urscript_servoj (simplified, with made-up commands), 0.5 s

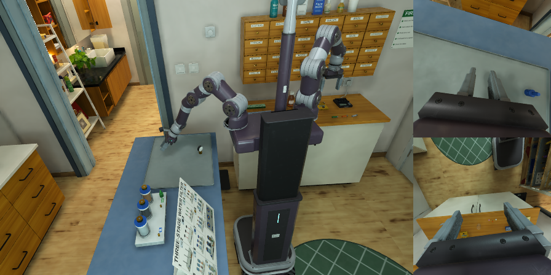R joints 48 -4 35 97 1 53 -48, 300 -417 429, 0 0 -100, 0 100 0, 94. L joints 50 49 69 34 -99 25 -46, 326 652 98, -2 63 -78, 100 2 0, 30. Torso joints 942. Base. Camera -1003 421 1111, 81 -4 -59, -10 -99 -6
right: servoj([0.8353, -0.0779, 0.6071, 1.6892, 0.0163, 0.9240, -0.8452])
right: rq_move(0)
left: servoj([0.8734, 0.8615, 1.2000, 0.5933, -1.7319, 0.4363, -0.7961])
left: rq_move(173)
set_torso([0.942])
set_base([0.000, 0.000, 0.0000])

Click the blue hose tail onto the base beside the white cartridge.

right: servoj([0.8435, -0.0869, 0.6083, 1.6974, 0.0186, 0.9227, -0.8543])
left: servoj([0.8789, 0.8519, 1.2115, 0.5916, -1.7413, 0.4327, -0.7904])
set_base([0.121, -0.010, -0.0021])
